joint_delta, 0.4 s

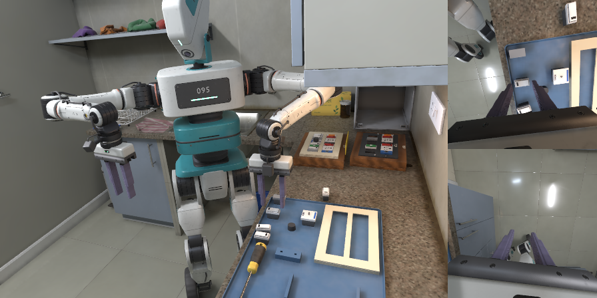R joints 105 63 -100 111 98 -91 -95, 419 -301 174, 0 0 -100, -61 -79 0, 46. L joints 94 38 -107 102 91 -75 33, 454 165 67, 0 0 -100, 51 86 0, 54. Torso joints 382. Base. Camera 1340 -59 666, -92 8 -39, 14 98 -11

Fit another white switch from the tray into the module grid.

L472493491487476522500500 B500500500
